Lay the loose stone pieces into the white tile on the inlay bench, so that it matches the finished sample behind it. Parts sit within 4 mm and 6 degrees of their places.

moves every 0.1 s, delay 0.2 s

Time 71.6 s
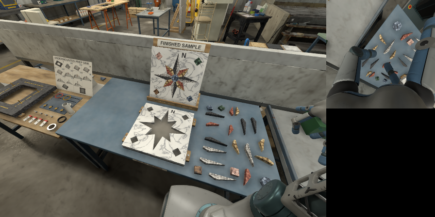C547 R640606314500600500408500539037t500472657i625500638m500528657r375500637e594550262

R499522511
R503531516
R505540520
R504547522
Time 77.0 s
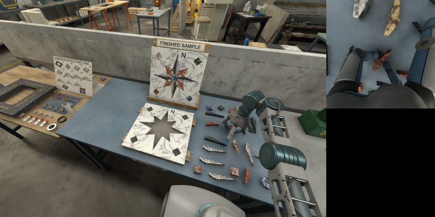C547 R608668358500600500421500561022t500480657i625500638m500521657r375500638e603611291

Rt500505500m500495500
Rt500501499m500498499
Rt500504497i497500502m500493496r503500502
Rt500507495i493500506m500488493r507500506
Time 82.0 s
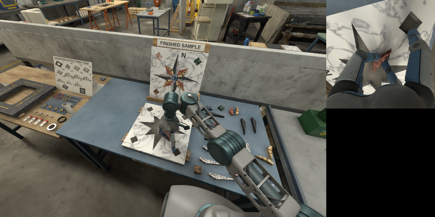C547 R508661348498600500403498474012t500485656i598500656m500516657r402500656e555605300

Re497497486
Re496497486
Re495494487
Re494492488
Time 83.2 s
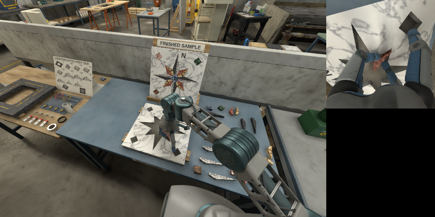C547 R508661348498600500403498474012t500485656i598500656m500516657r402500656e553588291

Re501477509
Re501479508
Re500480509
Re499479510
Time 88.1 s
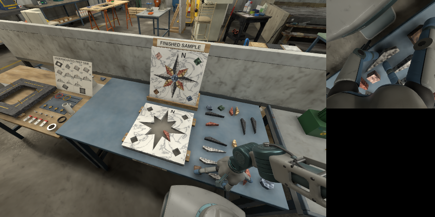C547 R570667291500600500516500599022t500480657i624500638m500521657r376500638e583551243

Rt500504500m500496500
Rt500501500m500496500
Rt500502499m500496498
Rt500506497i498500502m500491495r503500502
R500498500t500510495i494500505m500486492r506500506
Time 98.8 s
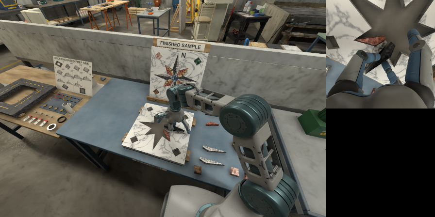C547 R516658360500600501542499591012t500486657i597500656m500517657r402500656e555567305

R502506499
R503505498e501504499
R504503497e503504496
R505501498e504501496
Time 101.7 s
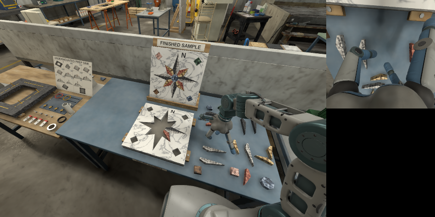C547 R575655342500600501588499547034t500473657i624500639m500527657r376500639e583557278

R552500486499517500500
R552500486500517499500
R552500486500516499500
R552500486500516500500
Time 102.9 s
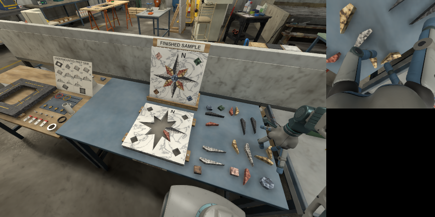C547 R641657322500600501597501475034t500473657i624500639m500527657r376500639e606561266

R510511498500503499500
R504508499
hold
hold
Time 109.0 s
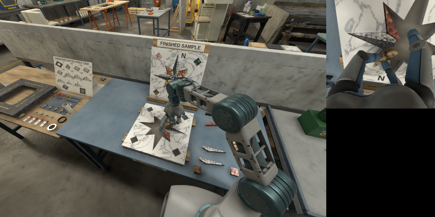C547 R516658370500600500438500579010t500488657i598500656m500516657r401500656e554572312

R500506499
R500506501
R500503500
R501502500
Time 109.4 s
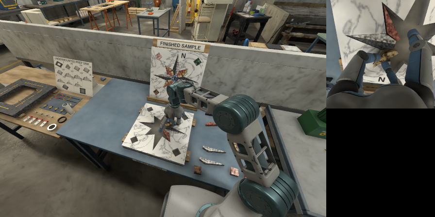C547 R516660369499600502439498580010t500488657i598500656m500516657r401500656e554572311

R501502501
hold
hold
hold
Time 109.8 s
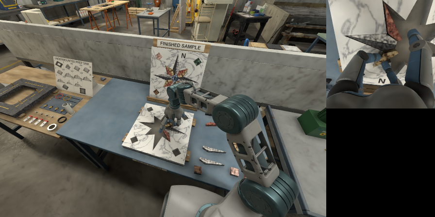C547 R516662369499600502439498580010t500488657i598500656m500516657r401500656e554573311

Rt500504498m500492496
R500499500t500501500m500501500
R500498500t500498500m500502500
R500497500t500496500m500504500
R501494500t500487500i508500496m500510500r493500496
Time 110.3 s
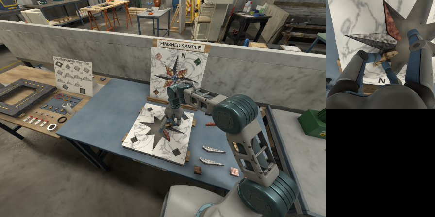C547 R516662370499600502439498580010t500487657i598500656m500516657r401500656e554573311

R503491500500501500500i517500490m500508500r485500491
R514489500500505500500i518500489r482500488
R527489501500510500500i517500488r486500490
R540492502500514500500i512500491r488500491
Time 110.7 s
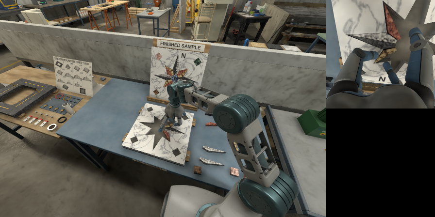C547 R517659370499600502440498580029t500477657i604500652m500525657r395500652e554572311

R549496502499517500500r492500493
R554499502499519500500i504500496
R556500502499520500500i502500498e527498492
R556500503499521500500r499500499e527502492
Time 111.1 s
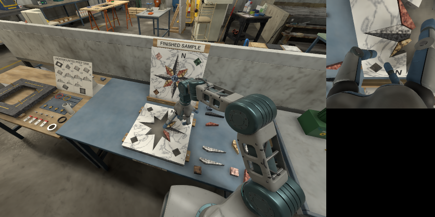C547 R533656370500600502457498590034t500474657i622500640m500527657r379500641e563568307

R556500503500521500500
R555501502500520500500
R553503502499519500500
R549506503499517500500
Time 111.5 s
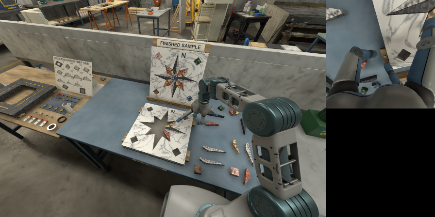C547 R557655371499600501487499599034t500474657i624500638m500527657r376500638e575567304

R542509502500515499500
R531511501500511499500
R521513501500508500500
R512512501500505500500
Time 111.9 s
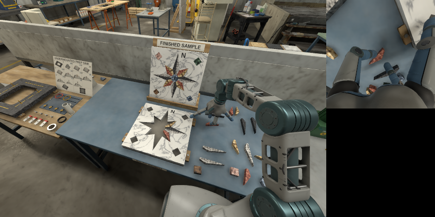C547 R578658371500600500513500599034t500474657i624500638m500527657r376500638e583568303

R505509500
hold
hold
hold
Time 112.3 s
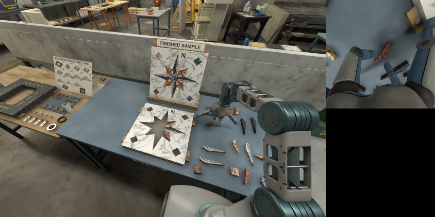C547 R585663371500600500521500598034t500474657i624500638m500527657r376500638e586570305

R500506501t500504500m500496500
R500512501
R500511500t500504500
R500507500t500504500m500496500
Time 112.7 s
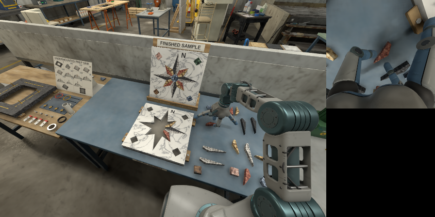C547 R585664372500600500521500598033t500474657i624500638m500526657r376500638e586570305

Rt500504500m500496500
R500501500t500504500m500496500
Rt500504500m500496500
Rt500504500m500496500
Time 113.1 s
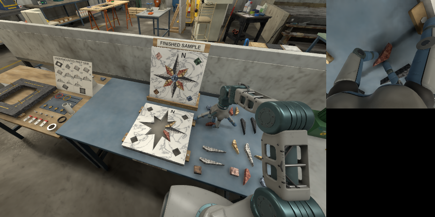C547 R585668372500600500521500598022t500480657i624500638m500521657r376500638e586572306

Rt500504500m500496500
Rt500505500m500496500
Rt500501500m500500501
Rt500502498i499500501m500495497
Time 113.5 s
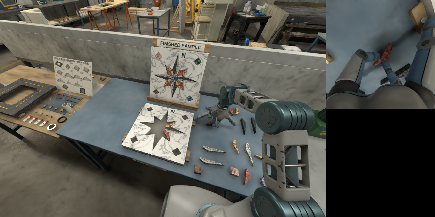C547 R585668371500600500521500598013t500485657i624500638m500517657r376500638e586572306

Rt500505496i496500504m500490494r503500503
R500498500t500508495i493500506m500486492r507500506
R500494500t500508496r507500506
R499489500i493500505r507500506
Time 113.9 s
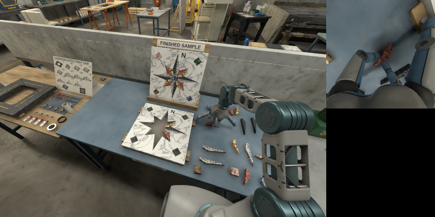C547 R585667371500600500521500598010t500486657i622500640m500515657r378500640e586572306

R498481500i493500505r507500505
R494473500500499500500t500508496i493500505r507500505
R479473500500496500500i493500505m500487493r507500505e492495494
R462479500500493500500i493500505r507500505
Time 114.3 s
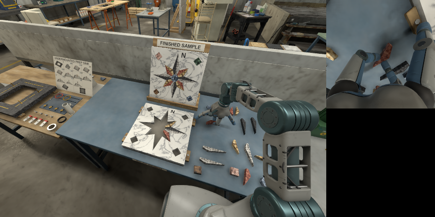C547 R584661371500600500521500598010t500486656i613500646m500515656r386500647e586570305

R451488500500491499500i493500504r506500504
R447495501500490500500i493500504r502500501
R446499501499489500500
R446500500499489500500i494500503r500500499
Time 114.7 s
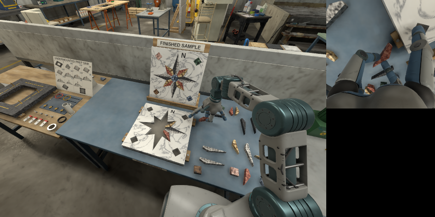C547 R567653372500600501510499600010t500486656i605500652m500515656r394500652e580567303

R445500500500490500500r503500501
R446500500500490501500i496500502r505500502
R447500500500489501500r507500504
R448501500500490500500e474509509
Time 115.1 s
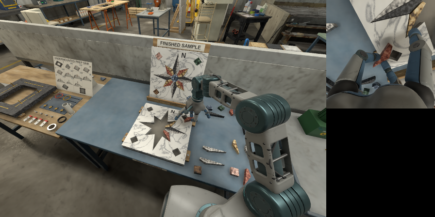C547 R543653372500600500494500600010t500486656i599500655m500515656r395500652e569568307

R453503500501491500500
R460504500500493500500
R469506500500494501500
R476508500500495501500
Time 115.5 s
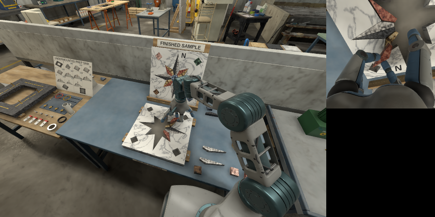C547 R522654373500600500479500598010t500486656i598500656m500515656r401500656e558571312

R487507500
R494506500500499500500
hold
R500501500
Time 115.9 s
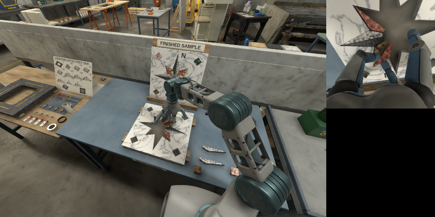C547 R513658373500600500474500597010t500486656i598500656m500515656r402500656e551573315

hold
hold
R500500500501501500500
R499502499
R499504499
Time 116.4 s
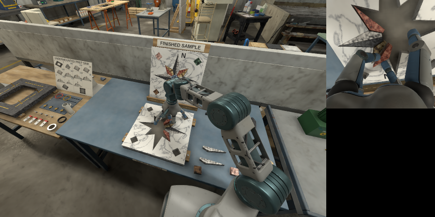C547 R513658373500600500474500596010t500486656i598500656m500515656r402500656e551574315

R500506499
R502506500
R504504500
R505502501500501500500
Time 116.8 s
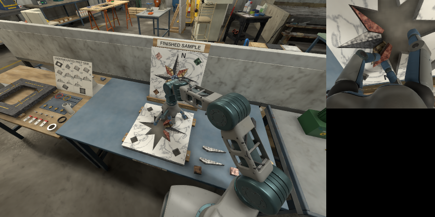C547 R513660373500600501475500597010t500486656i598500656m500515656r402500656e551574315

R504501501
hold
R501501500
hold
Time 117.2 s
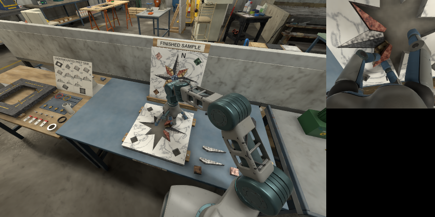C547 R514661373500600501475500597010t500486656i598500656m500515656r402500656e551574315

hold
R500499500t500506497m500490495
R500498500t500502499m500497498
Rt500499500m500501500
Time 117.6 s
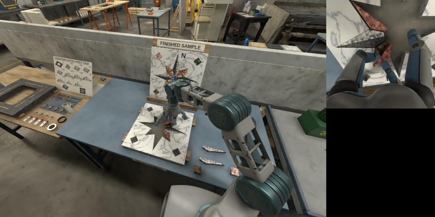C547 R515662373500600501475500597010t500486656i598500656m500515656r402500656e552574315

R500498500t500497500m500503500
R500494499t500495500m500505500
R502490499500499500500t500488500i513500493m500511500r488500493
R512489494500496500500t500490501i517500490m500510501r485500491
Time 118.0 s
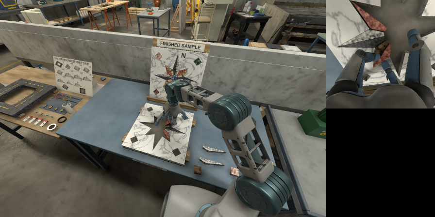C547 R515661373500600501475500597013t500484657i598500656m500517657r402500656e552574315

R524489489500493500500t500493501i517500490r485500491
R536491483500489500500i513500491r486500490
R544495479500485500500i511500491r488500491
R549498477499484500500t500499500e530489472
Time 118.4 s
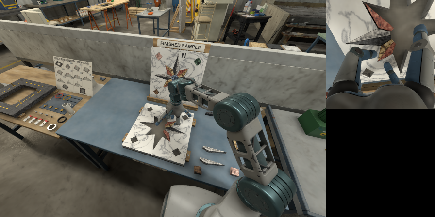C547 R518657371500600501471499596033t500474657i610500649m500526657r391500650e556570311

R550499477499484500500i505500495r495500495
R550500476499484500500
R550500476500484499500
R551500476500484499500
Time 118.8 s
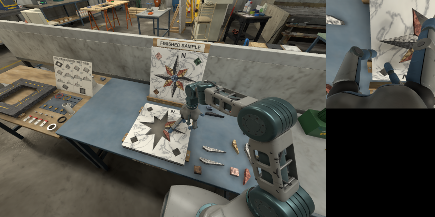C547 R540655361500600501448499586036t500472657i622500640m500527657r378500640e568565299

R551500477499484500500
R550500477499484500500
R550500476500484499500
R550499476500483499500
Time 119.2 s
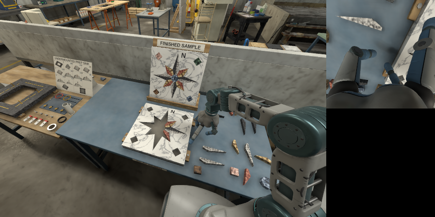C547 R562655350500600501429499570036t500472657i624500639m500527657r376500639e579559286

R551500477499483499500
R551500477499484499500e515498477
R550500476500484500500e515500477
R549501476500484500500
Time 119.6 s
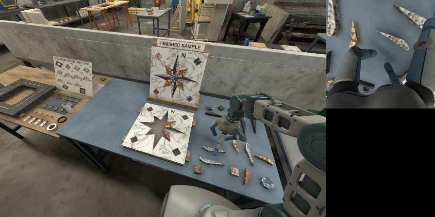C547 R584655339500600501413500550036t500472657i624500639m500527657r376500639e587556275

R549503478500484499500
R543506481500486499500
R537508482500488499500
R528512487500491499500
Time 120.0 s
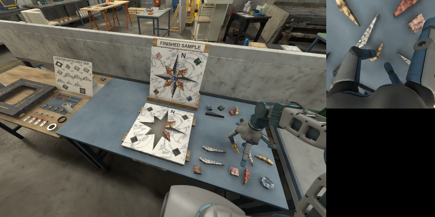C547 R605656328500600501404500528036t500472657i624500639m500527657r376500639e593556266

R519514491499494500500
R511512495499497500500
R505508498500499499500
hold
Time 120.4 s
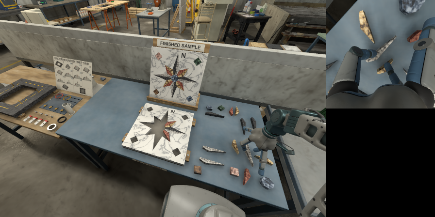C547 R618661322500600500401500514036t500472657i624500639m500527657r376500639e598557265

R499501500
R499501500500500500500
R500500500
R500501500t500505500m500495500
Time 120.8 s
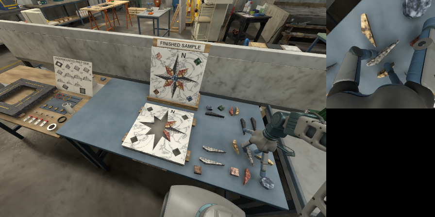C547 R619663322500600500401500513036t500472657i624500639m500527657r376500639e598558265

R500506501
R500511501t500505500m500495500
R501510501t500505500m500495500
R500507500t500505500m500495500
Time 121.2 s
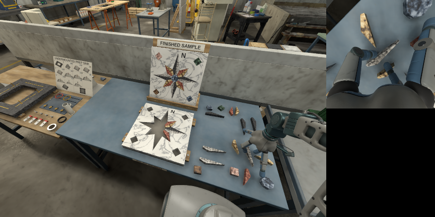C547 R619664322500600500401500513030t500476657i624500639m500524657r376500639e598558266

Rt500505500m500495500
R500501500t500505500m500495500
Rt500505500m500495500
R500500500t500505500m500495500
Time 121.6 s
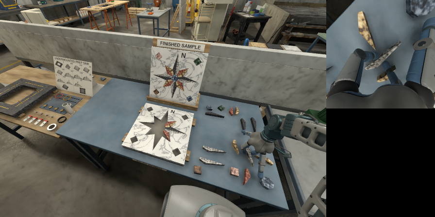C547 R619668322500600500401500513018t500482657i624500639m500519657r376500639e599559268

Rt500503498m500495497
Rt500506496i497500503m500489494r503500503
R500499500t500509494i493500506m500484491r507500506
R500497500i493500506m500485492r507500506
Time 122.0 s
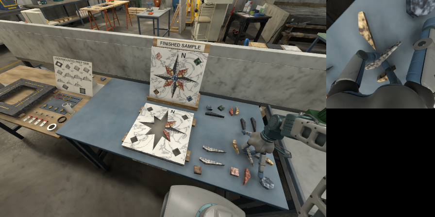C547 R619668322500600500401500513013t500484658i624500639m500517658r376500639e599559268

R500494500t500510495i493500506m500485492r507500506
R500489500t500509496i493500505r507500505
R498480501500501500500i493500505r507500505
R494473503500504500500i493500505r507500505
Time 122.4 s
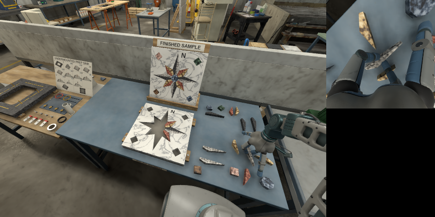C547 R619666322500600500401500513012t500485657i616500645m500516657r384500645e599558267

R482474509500514500500i493500505r507500505
R470480516499525501500
R463488519499530501500i498500501r502500501e490501508
R461495520500531500500i502500499m500484492r498500499
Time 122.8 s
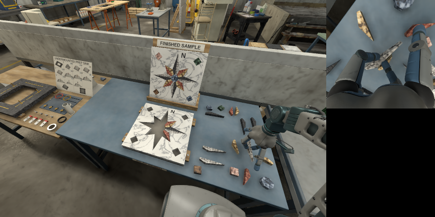C547 R614655325500600501404500527012t500485657i608500651m500516657r392500651e596556264

R461498519500532500500
R461500521500532501500i499500500r501500500
R461500521500532501500i501500500r499500500
R461500520500532500500
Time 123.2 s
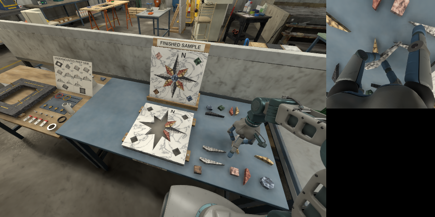C547 R597653333500600500427500568012t500485657i608500651m500516657r392500651e591555268

R461500519500532500500i498500501r502500501
R461500520500532501500i499500500r501500500
R461500520501532501500
R461500520501532500500i498500501r502500501e485508518
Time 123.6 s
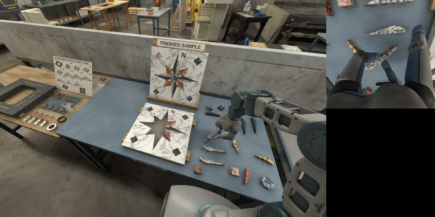C547 R580653342500600500467500594012t500485657i607500651m500516657r393500652e586556277

R461499520500532500500i494500503r505500503
R461499519500532501500
R461500520500532501500
R461500520500532500500i495500502r502500501
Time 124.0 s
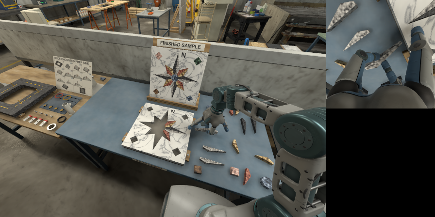C547 R563652352500600500515500599012t500485657i604500653m500516657r396500653e580559286

R461500520501532500500
R461500520501532500500
R462500519500532501500
R462500520500532501500r501500500
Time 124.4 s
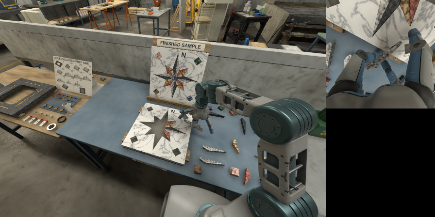C547 R546653361500600500560500580012t500485657i598500655m500516657r399500655e572562296

R461500520501532500500e477514522
R460500520501532500500r502500501e476515521
R462501519501532500500r503500501e475515522
R463502519500531500500e475514522
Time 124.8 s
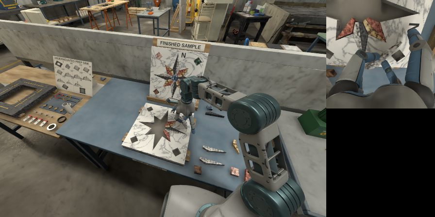C547 R529653369500600500590500543012t500485657i598500655m500515657r400500655e563568307

R466503517500528501500
R470504515501524501500
R477506512501519500500
R482507509501515500500
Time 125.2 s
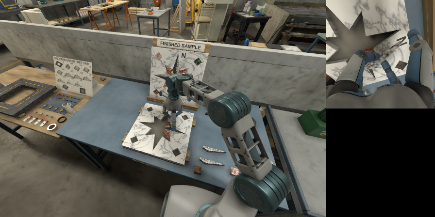C547 R514655378500600499600500500012t500485657i598500655m500515657r403500656e552574317

R489506506501510500500
R495505503500505500500
R498503501
hold
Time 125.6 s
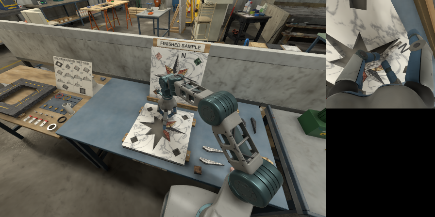C547 R507658381500600500598500480012t500485657i598500655m500515657r403500656e546577322

hold
hold
R500501500
R499503499500500499500
R499505499500500498500
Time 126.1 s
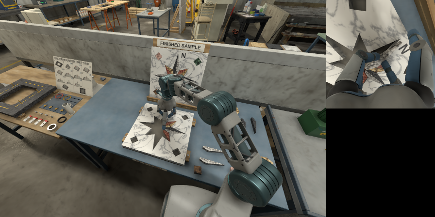C547 R507658382500600500598500480012t500485657i598500655m500515657r403500656e545578322

R499506500
R500505500
R501503500
hold
